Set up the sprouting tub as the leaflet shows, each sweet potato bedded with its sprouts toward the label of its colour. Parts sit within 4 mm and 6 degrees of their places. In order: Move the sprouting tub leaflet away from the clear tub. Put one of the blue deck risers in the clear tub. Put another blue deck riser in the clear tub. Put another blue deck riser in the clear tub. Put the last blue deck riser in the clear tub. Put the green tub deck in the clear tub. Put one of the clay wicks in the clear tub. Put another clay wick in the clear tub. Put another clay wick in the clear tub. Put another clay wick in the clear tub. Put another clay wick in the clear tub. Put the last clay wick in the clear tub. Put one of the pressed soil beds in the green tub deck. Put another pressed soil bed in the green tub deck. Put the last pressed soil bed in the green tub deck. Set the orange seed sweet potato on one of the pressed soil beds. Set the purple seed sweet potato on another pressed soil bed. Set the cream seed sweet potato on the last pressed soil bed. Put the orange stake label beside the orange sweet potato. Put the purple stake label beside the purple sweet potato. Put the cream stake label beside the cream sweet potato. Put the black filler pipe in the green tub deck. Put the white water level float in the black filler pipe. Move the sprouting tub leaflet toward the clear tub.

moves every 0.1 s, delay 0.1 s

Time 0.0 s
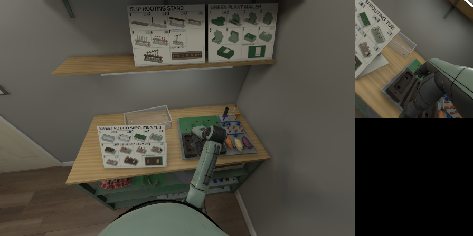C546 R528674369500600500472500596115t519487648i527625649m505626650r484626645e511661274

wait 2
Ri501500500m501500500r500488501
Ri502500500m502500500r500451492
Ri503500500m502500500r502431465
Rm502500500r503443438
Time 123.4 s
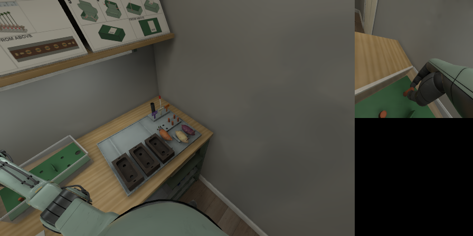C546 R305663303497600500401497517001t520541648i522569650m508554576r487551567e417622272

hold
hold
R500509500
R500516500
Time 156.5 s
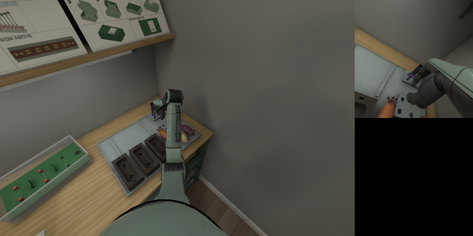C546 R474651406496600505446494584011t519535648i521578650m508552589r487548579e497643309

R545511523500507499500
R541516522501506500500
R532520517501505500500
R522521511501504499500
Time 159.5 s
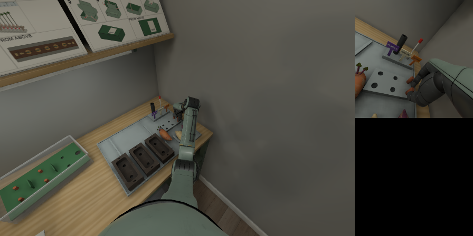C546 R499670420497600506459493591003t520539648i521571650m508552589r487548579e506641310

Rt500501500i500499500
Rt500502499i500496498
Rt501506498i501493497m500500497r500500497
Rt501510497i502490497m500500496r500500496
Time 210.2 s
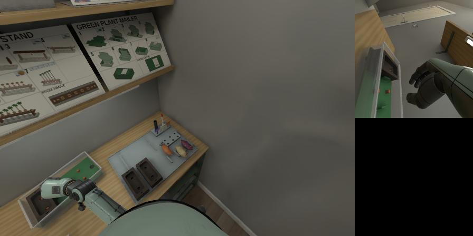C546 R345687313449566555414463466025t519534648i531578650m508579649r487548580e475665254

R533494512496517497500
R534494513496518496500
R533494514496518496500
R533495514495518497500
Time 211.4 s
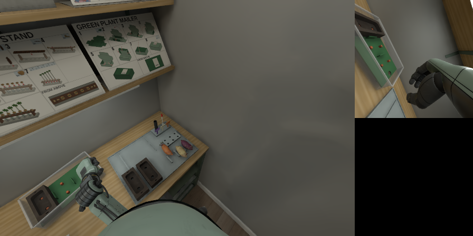C546 R392680332503583556416472547025t519534648i531578650m508579649r487548580e487667247

R533496515494518500500
R533496515495517501500
R534496515495518501500
R534497514494518501500
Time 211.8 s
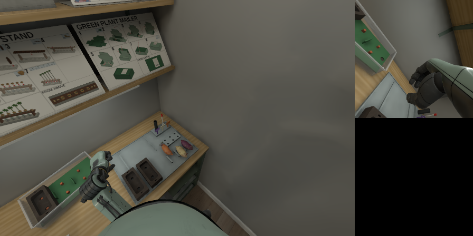C546 R408678338516587546433475569025t519534648i531578650m508579649r487548580e487667248

R533497515495518501500
R533497515495517502500
R534496515495517502500
R534496515495518502500
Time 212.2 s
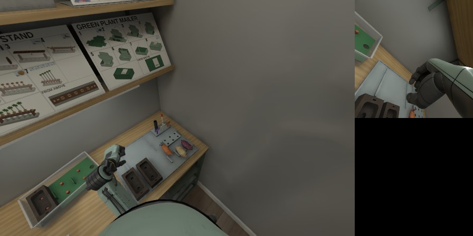C546 R423676345523591534455479587025t519534648i531578650m508579649r487548580e486667251

R533497515496518503500
R533497515496517503500
R534496515496517503500
R534496515497518504500
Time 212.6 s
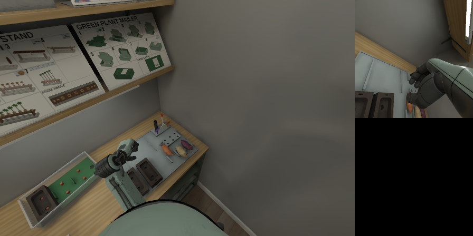C546 R439674351525594521481483597025t519534648i531578650m508579649r487548580e485666255

R534497515497518504500
R534496515497517504500
R534496514498517504500
R531496513499516504500
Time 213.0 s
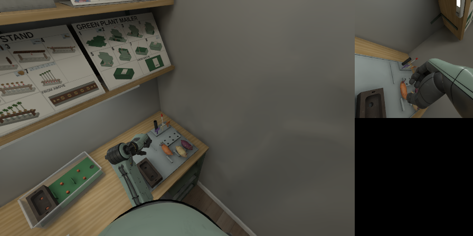C546 R454672357522597510509487599025t519534648i531578650m508579649r487548580e484665261

R526496511499514503500
R519498508499510502500
R512499505500506501500
R507499503500503500500
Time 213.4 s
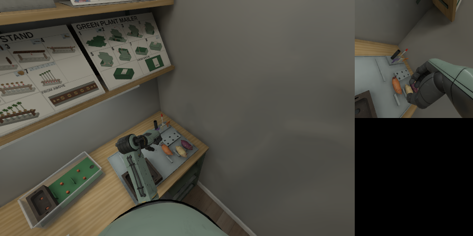C546 R465671362518598504531490595025t519534648i531578650m508579649r487548580e484664266

R503499501500501500500
R500500500
hold
B500500500
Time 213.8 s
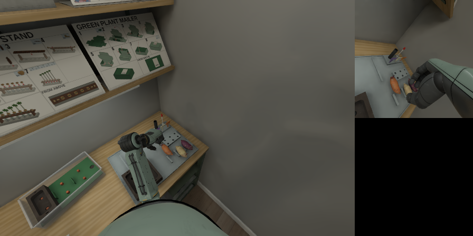C546 R467670362518598504533490594025t519534648i531578650m508579649r487548580e484664267

B496500505
B486500517
B474499528
R499497495 B464499533
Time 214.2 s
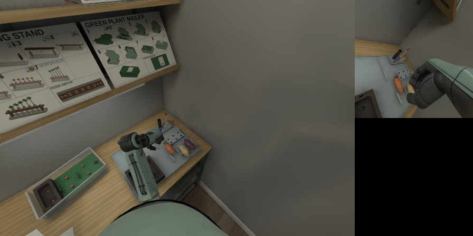C546 R467671362518598503533491594025t519534648i531578650m508579649r487548580e484664266

B460499535
B461500535
B468500529
B479501520
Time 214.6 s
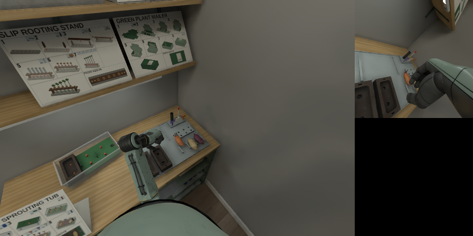C546 R467670363518598504533490594025t519534648i531578650m508579649r487548580e484664270

R500502504 B493501507
B506501509
B516501525
B523502543
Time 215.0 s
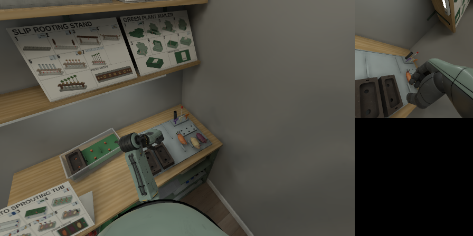C546 R467670363518598504533490594025t519534648i531578650m508579649r487548580e484664266

R497501501 B529503554
B531503555
B529503549
B525502541
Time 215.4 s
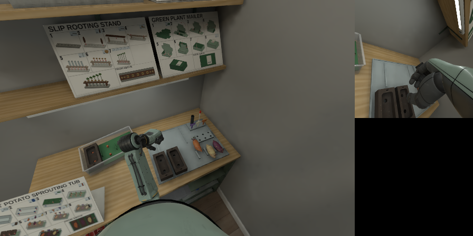C546 R467671362518598504533490594025t519534648i531578650m508579649r487548580e485664265

B517502527
R502499498 B508502512
R503499498
hold
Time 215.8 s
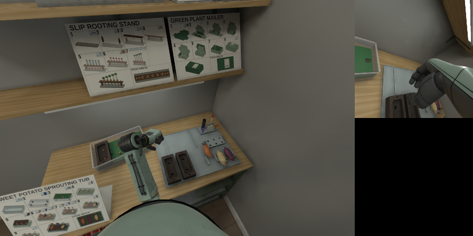C546 R467671362518598504533490594025t519534648i531578650m508579649r487548580e484664266

hold
hold
hold
hold
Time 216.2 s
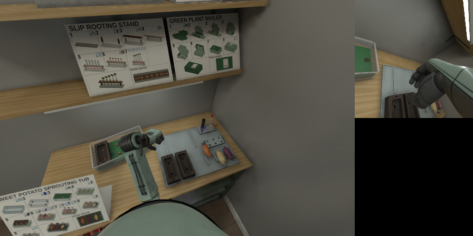C546 R467671362518598504533490594025t519534648i531578650m508579649r487548580e484664266

R500499499
hold
hold
B500500500
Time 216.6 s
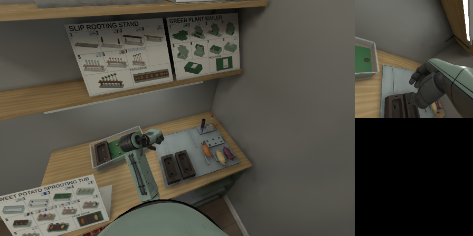C546 R467670363518598504533490594025t519534648i531578650m508579649r487548580e484664267

R500503500e500503500
R500509500e500509500
R500516500e500516500
R500521500e500520499
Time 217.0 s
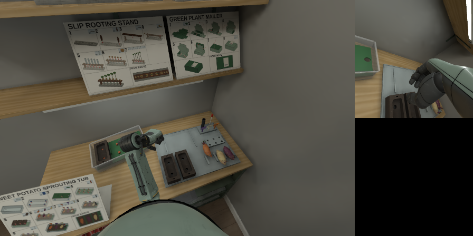C546 R467671363518598504533490594025t519534648i531578650m508579649r487548580e484663266

R500526500e501521497
R500524500e501520498
R500519500e500520500
R500518500e500520501
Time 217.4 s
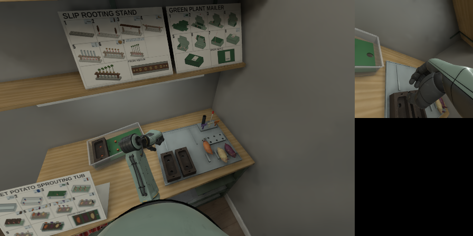C546 R467672362518598504533490594025t519534648i531578650m508579649r487548580e484663265

R500520500e500520500
R500521500e500520500
R500519500e500520500
R500519500e500520500
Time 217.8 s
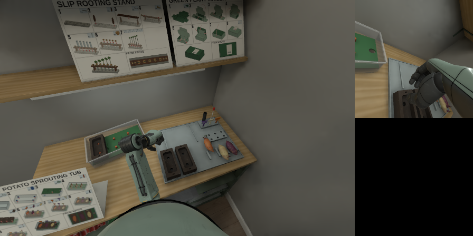C546 R467672362518598504533490594025t519534648i531578650m508579649r487548580e484663266

R500519500e500520500
R500520500e500520500
R500518500e499520501
R500513500e498519504
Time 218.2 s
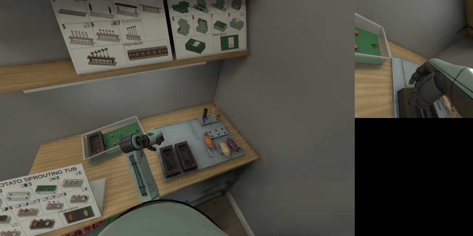C546 R467672362518598504533490594025t519534648i531578650m508579649r487548580e484663266

R500506500e498511503
hold
hold
hold
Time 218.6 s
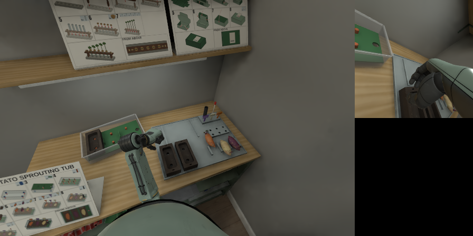C546 R467670362518598504533490594025t519534648i531578650m508579649r487548580e484664267

hold
R507501500500503501500
R516501500500507502500
R524501500500511503500
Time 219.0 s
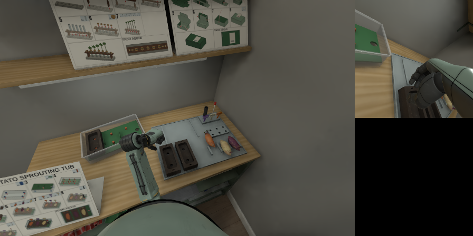C546 R470671362517599503537491593025t519534648i531578650m508579649r487548580e484664266

R530501500500514504500
R534501500501516505500
R536501500501517505500
R537501499501517505500
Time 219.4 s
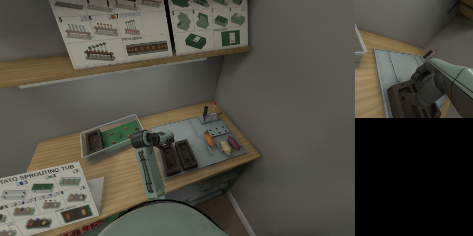C546 R483671362510599501557493582025t519534648i531578650m508579649r487548580e487664267

R536501499502517504500
R536501499502517504500
R537501499502517504500
R536502499503517503500
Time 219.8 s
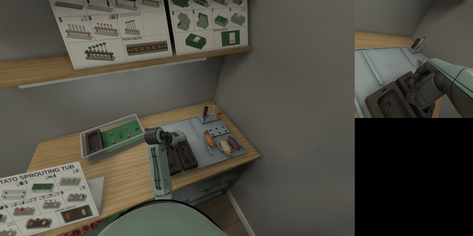C546 R499672362502600502576497564025t519534648i531578650m508579649r487548580e491664268

R535502499503517503500
R534503499503517503500
R532505499502516503500
R525510499501513502500
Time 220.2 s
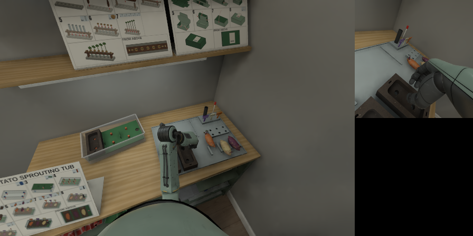C546 R514673362497600506591500542025t519534648i531578650m508579649r487548580e494664270

R517513499501509501500
R509513499500505501500
R502510499
R500507500
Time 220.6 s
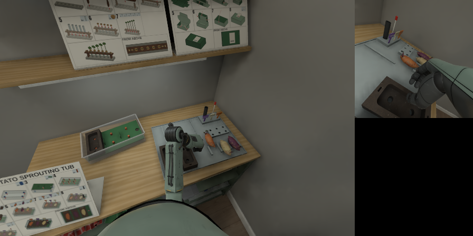C546 R521678362495600507595502531025t519534648i531578650m508579649r487548580e496664270

R500504500
hold
hold
hold
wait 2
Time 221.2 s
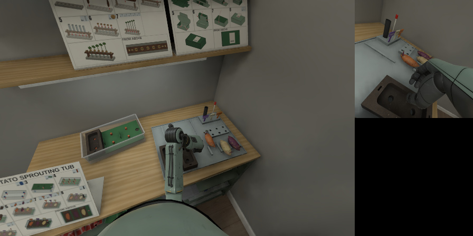C546 R521680362495600507595502531025t519534648i531578650m508579649r487548580e496664269

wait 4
R499507501
R499513501
R499514500
R499511500501500499500
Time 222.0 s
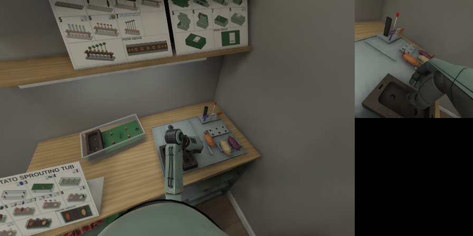C546 R521683362495600507595502531025t519534648i531578650m508579649r487548580e496664268

R500506499
hold
hold
Rt500501500i500498500m500499500
Rt500504500i500495500m500496500
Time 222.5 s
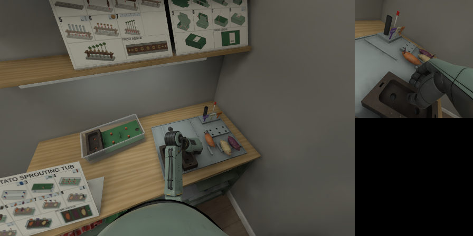C546 R521685362496600508595501531025t519534648i531578650m508579649r487548580e496665266

Rt500504500
Rt500504500i500495500m500496500
Rt500503500i500495500m500496500
Rt500503500i500495500m500496500
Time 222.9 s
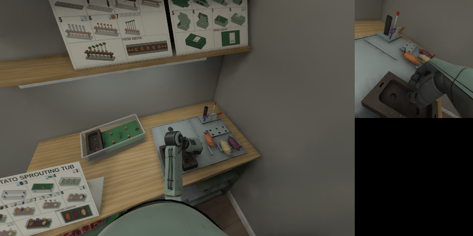C546 R521685362496600508595501531015t520539648i531572650m508574650r487548580e496665266

Rt500503500i500499500m500496500
Rt500501500m500495500
Rt500505499i499495499m500498499
Rt502519494i498488496m499492496r500500497
Rt503532487i497482493m499486492r500500496
Rt504535484i496481492m499484492
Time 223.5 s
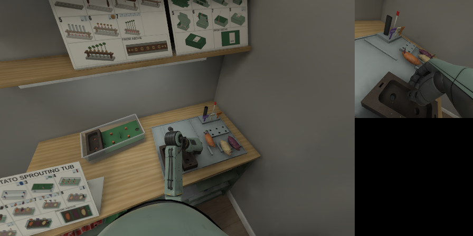C546 R521685362496600508595501531009t520541648i531570650m508570650r487548579e496665266

R499498500t504535484i496480492m499483492r500500497
R500489500r500500497
R500478501r500500497
R498466501r500501497
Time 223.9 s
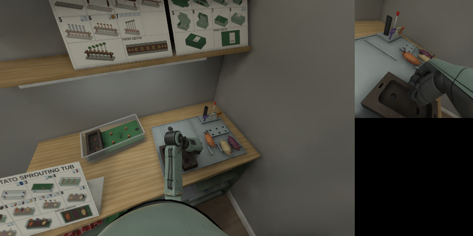C546 R520684362496600508595501531007t520542648i532568650m509569649r487548574e496665266

R494460503501499500500i495482493r500501497
R479466510505496499500
R463477517507494498500t505536484r500501497
R454485519506494499500
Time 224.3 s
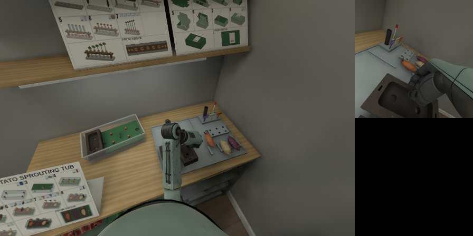C546 R516669364497599512594499534008t519542648i530568650m509569649r487549570e494663273

R451489519505494500500
R451491518504494500500t506536483i498482492r500502499
R452492517503495501500
R452491517503496502500
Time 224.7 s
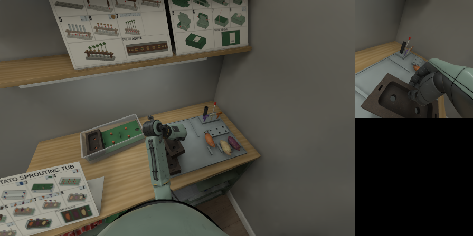C546 R495664373498598520591493542007t519542648i530568650m509569649r487551568e488661277

R451491517502496502500
R452492516501496501500
R453492515501496501500
R453492514501497501500
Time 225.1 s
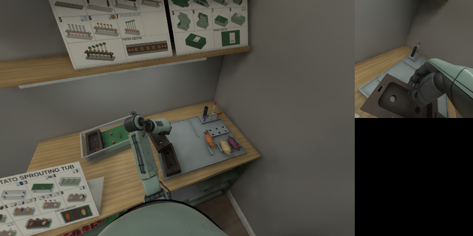C546 R473661380496597522588493547007t519541648i532567650m509569649r487552568e478657284

R452493513501497501500
R452494512500497501500
R452494512499498501500
R452494511499498501500
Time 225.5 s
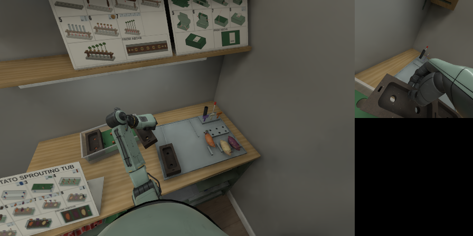C546 R452658386495597523586492551007t519541648i532567650m509569649r487552568e468650291

R452495510498498501500t507537483
R451494510498499501500
R450493509497500501500
R449493507496500501500
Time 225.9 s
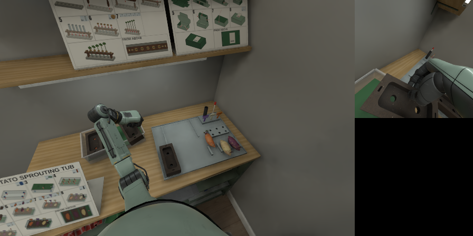C546 R430657391495598520585494552007t519541648i532567650m509569649r487552568e455640297

R449493505496500501500
R455494501495501501500
R461496498495502501500
R468500496495502502500
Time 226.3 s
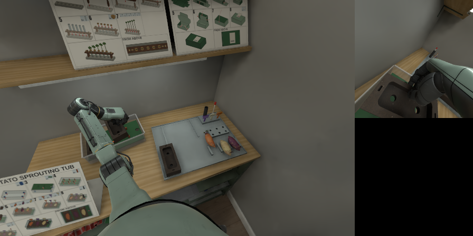C546 R408655393496599513586497552007t519541648i532567650m509569649r487552568e441624304

R478510495496502502500
R488517496497501501500
R496515498
R500508500
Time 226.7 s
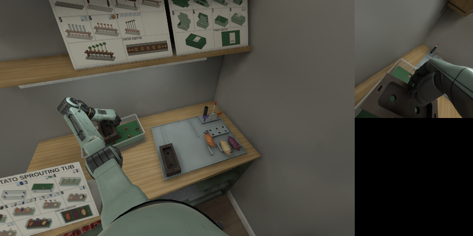C546 R397659390495600507587501549007t519541648i532567650m509569649r487552568e434614306

R501504499
R501502499
hold
Rt508537483i496483493
